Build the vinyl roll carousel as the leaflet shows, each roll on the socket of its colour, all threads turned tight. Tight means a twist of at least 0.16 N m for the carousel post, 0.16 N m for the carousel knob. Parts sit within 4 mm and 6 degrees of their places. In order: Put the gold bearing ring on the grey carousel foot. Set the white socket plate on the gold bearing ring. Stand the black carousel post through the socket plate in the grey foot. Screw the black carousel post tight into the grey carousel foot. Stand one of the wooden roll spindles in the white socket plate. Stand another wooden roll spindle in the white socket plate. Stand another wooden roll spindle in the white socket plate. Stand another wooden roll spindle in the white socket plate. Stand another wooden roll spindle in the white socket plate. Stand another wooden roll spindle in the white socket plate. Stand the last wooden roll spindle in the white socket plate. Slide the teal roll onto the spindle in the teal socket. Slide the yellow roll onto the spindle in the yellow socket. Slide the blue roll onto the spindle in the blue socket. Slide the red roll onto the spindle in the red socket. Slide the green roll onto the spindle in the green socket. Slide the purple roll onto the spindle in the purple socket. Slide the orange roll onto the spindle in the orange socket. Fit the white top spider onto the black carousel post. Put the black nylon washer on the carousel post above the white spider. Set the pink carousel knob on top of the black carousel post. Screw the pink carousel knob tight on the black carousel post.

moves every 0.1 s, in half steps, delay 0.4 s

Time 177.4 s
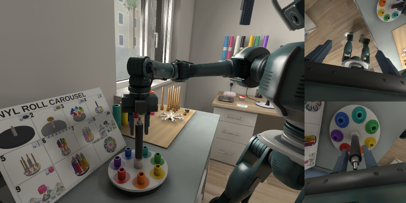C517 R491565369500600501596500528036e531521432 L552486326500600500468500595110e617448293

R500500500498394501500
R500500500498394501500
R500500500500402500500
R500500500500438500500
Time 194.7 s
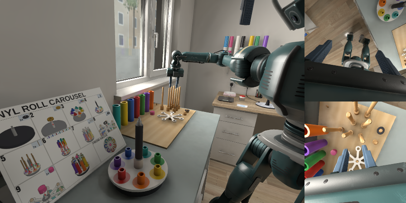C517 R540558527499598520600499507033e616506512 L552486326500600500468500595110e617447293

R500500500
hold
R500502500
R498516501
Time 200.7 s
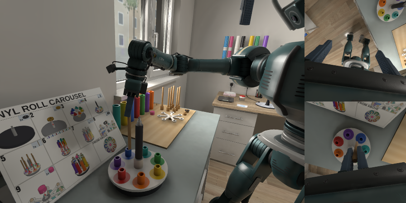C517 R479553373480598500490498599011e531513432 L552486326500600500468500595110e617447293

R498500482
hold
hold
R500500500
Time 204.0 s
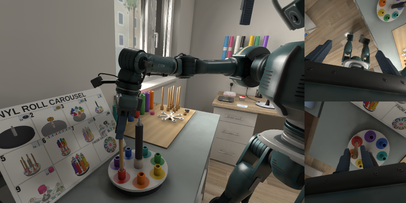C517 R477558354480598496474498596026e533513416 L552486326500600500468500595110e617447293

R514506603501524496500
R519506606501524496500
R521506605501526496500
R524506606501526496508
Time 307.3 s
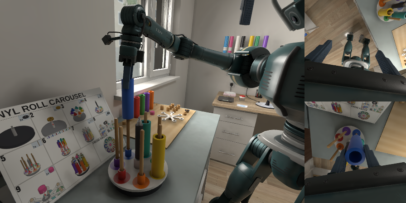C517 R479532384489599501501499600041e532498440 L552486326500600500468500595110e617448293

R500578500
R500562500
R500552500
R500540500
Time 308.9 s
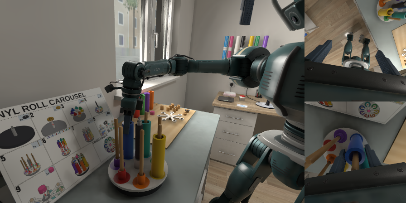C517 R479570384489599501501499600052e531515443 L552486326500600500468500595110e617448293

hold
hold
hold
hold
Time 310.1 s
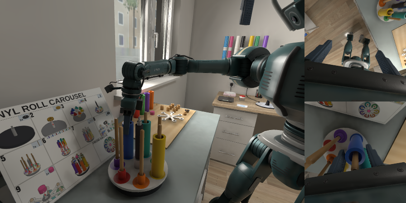C517 R479570384489599501501499600052e531515443 L552486326500600500468500595110e617448293

R493430522501506502500
R487444541501512502500
R479468565501520504500
R476490585500526506500
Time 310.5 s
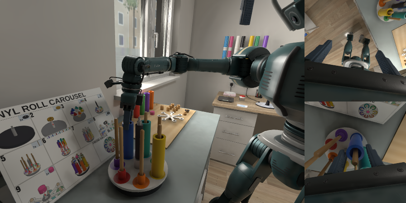C517 R479564384489599501501499600052e531511443 L552486326500600500468500595110e617448293

R478508597501530508500
R477514602503532508505
R478516604503532508500
R482516604502530506500
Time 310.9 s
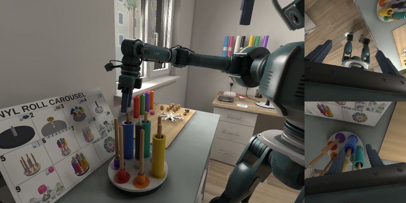C517 R476552392487599502510499599052e532505448 L552486326500600500468500595110e617448293

R487516605504530505500
R489514606505532507500
R492514607505532507500
R494514606505532507500
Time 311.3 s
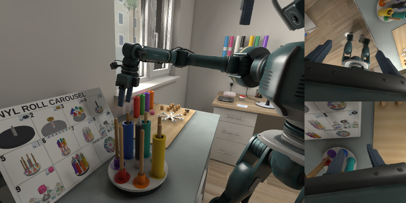C517 R471554417482598507535500594057e537507465 L552486326500600500468500595110e617448293

R498516605505530507500
R500516606505530507500
R505514607506532506500
R507514608506532506500
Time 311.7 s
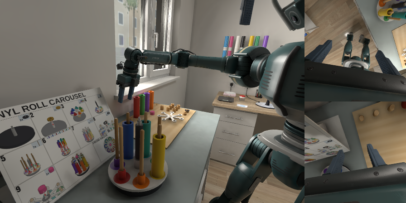C517 R469557437480597513554499584057e541508474 L552486326500600500468500595110e617448293

R511516607506532504500
R515516605506532504500
R517514606508532504500
R520514603508530504500
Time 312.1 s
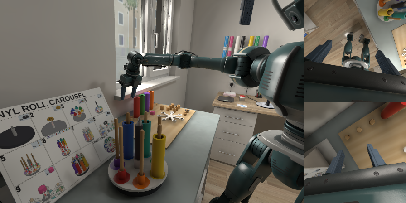C517 R469560460480596521572500570057e547510483 L552486326500600500468500595110e617448293

R521512594507528502500
R521512582505524502500
R515508558505518502500
R510506539504512501500
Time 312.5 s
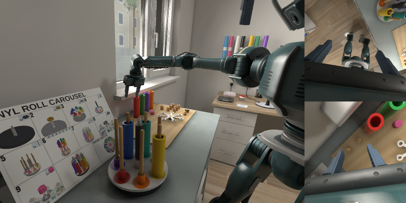C517 R471564482482594530586500551057e553512490 L552486326500600500468500595110e617448293

R504502518
R502500506
hold
hold
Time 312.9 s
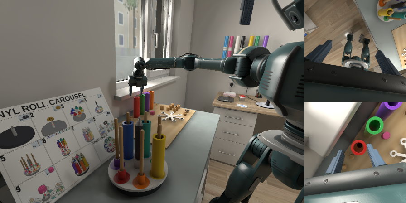C517 R476566501487592537594500533057e557513494 L552486326500600500468500595110e617448293

hold
R500512500
R499526503
R499536504500502500500
R501540502e495502498
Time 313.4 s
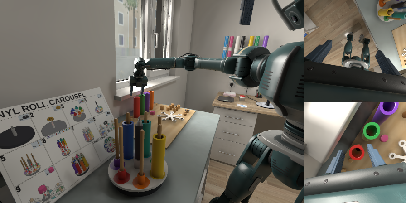C517 R476567502488592538595499532057e557513494 L552486326500600500468500595110e617448293

R500536500
R500524500
R500514500
R500504500
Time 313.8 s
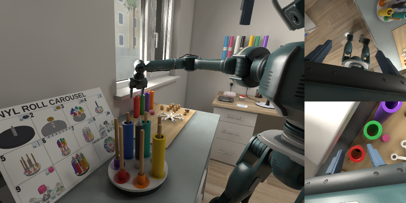C517 R476571503488592538595500532057e557514494 L552486326500600500468500595110e617448293

hold
R500500500500500500481
R500500500
hold
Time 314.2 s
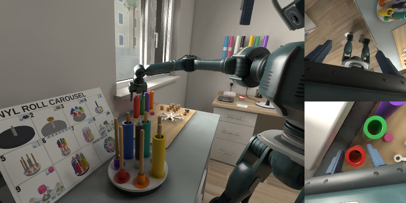C517 R476577503488592538595499531057e556514493 L552486326500600500468500595110e617448293

hold
hold
hold
R500490500500500500496
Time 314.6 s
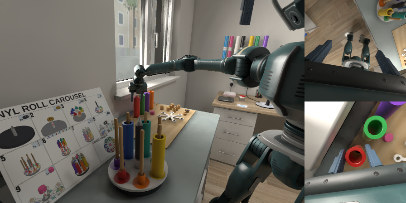C517 R476577503488592538595500531042e556514493 L552486326500600500468500595110e617448293

R500482500
R500472500
R499464496500498500500
R495446481500494500500
R488432460500488500500
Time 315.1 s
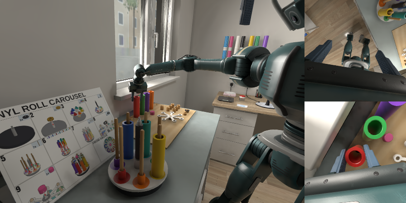C517 R476575503488592538595499531042e557514493 L552486326500600500468500595110e617448293

R481430435500480500500
R477436419500476500500
R475444407500474500500
R477450402500472500500
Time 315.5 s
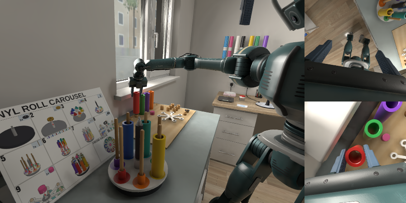C517 R475564499486592537593500536042e557511493 L552486326500600500468500595110e617448293

R479456401500470500500
R480458399500470500500
R483462395500470500500
R485462395500470500500
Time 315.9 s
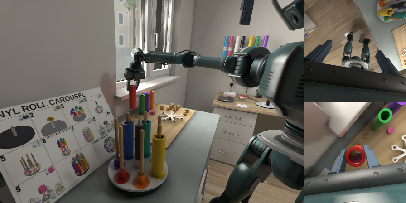C517 R471553482480592535586499551042e553509490 L552486326500600500468500595110e617448293

R488464396500470500500
R490466395500470500500e476476458
R492466395498470501500
R494464394498470501500
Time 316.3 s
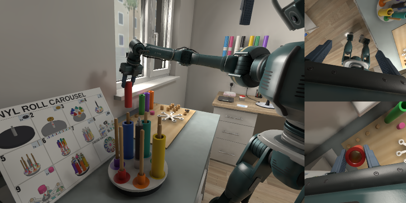C517 R467544460473592530573499569042e547506483 L552486326500600500468500595110e617448293

R498464394500470500500
R500466394500470500500
R502466395500468500500
R504464394500468500500
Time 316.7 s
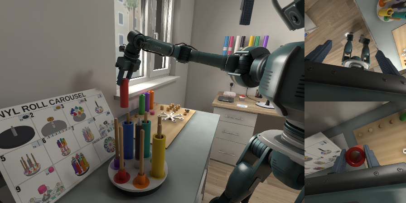C517 R465536435466592522553499585042e540500471 L552486326500600500468500595110e617448293

R506464394500470500500
R510466392500470500500
R513468395501470502500
R515466395499468503500
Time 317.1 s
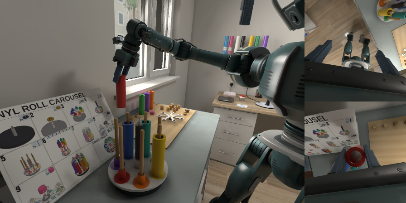C517 R465528412463592514532499595042e536496458 L552486326500600500468500595110e617448293

R517468394498470501500
R519474393500470500500
R521480393500468500500
R523486394500468500500
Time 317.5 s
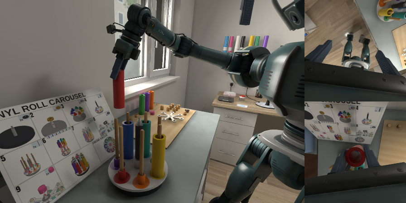C517 R468521389460591505510498600042e534492444 L552486326500600500468500595110e617448293

R525498406500472500500
R522512420500476500500
R515524448498484501500
R508528474498492501500
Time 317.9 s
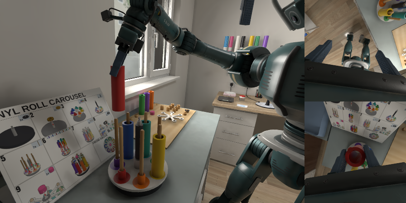C517 R472517369460592497489498599042e534490432 L552486326500600500468500595110e617448293

R502518495
R500506500
hold
hold
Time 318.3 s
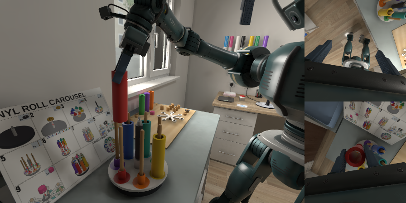C517 R476520354461592491474499597042e535491421 L552486326500600500468500595110e617448293

R500514500
R503530501
R503544501
R501552502
R500570500
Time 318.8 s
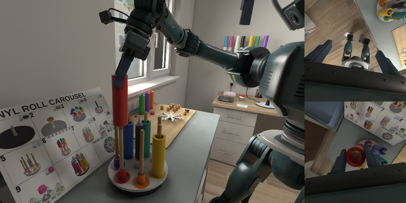C517 R476522354461592491474499597042e534492422 L552486326500600500468500595110e617448293

R500588500501500497500
R500598500
R500598500
R500590500
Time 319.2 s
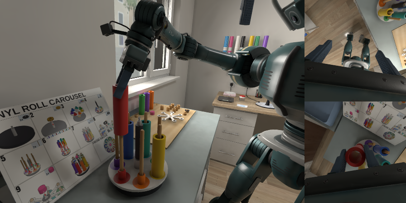C517 R476530354461592491474499597042e533496424 L552486326500600500468500595110e617448293

R500578500
R500564500
R502554499
R500540500
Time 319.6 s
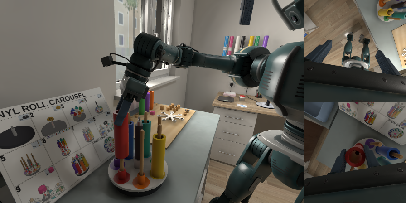C517 R476550354462592491474498597042e531506426 L552486326500600500468500595110e617448293

R500532500
R500516500
hold
hold
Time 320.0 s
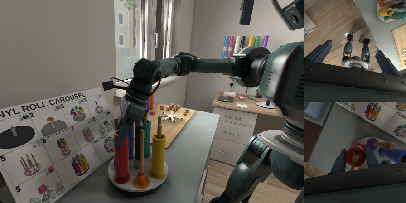C517 R476565354462592491474499597042e531513426 L552486326500600500468500595110e617448293

R500502500500500500510
hold
hold
hold
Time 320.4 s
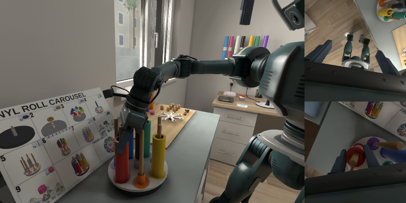C517 R476569354462592491474499597042e531515426 L552486326500600500468500595110e617448293

hold
hold
hold
hold
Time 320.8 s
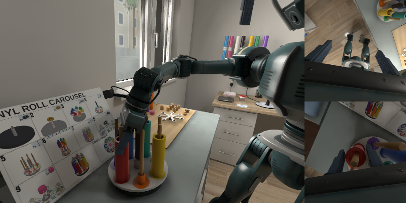C517 R476569354462592491474499597052e531515426 L552486326500600500468500595110e617448293

hold
hold
hold
hold
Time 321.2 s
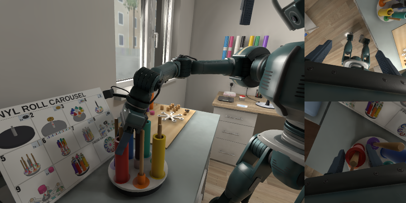C517 R476569354462592491474499597052e531515426 L552486326500600500468500595110e617448293

hold
hold
hold
hold
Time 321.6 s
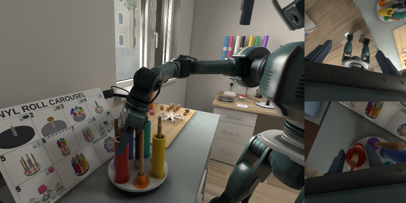C517 R476569354462592491474499597052e531515426 L552486326500600500468500595110e617448293

hold
hold
R500486500
R501468502
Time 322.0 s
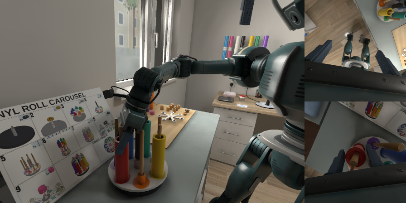C517 R476569354462592491474499597052e531515426 L552486326500600500468500595110e617448293

R502444506
R505426515500504500500
R511420536499510498500
R519428559501514497500
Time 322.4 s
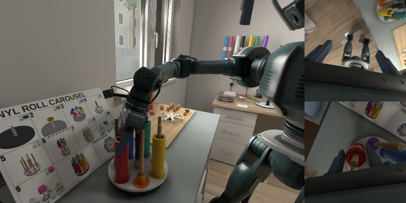C517 R476569354462592491474499597052e531515426 L552486326500600500468500595110e617448293

R524452585501520496500
R527474599500524494500
R528496607502526493500
R527508609502526493506
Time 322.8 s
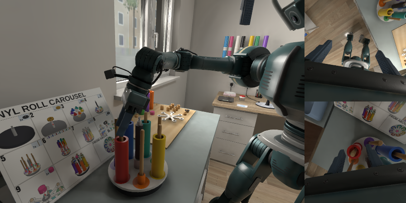C517 R478552359462592493479499598052e531506434 L552486326500600500468500595110e617448293

R525516610502526493500
R523518611500526494500
R519518612500526494500
R517516611500526494500
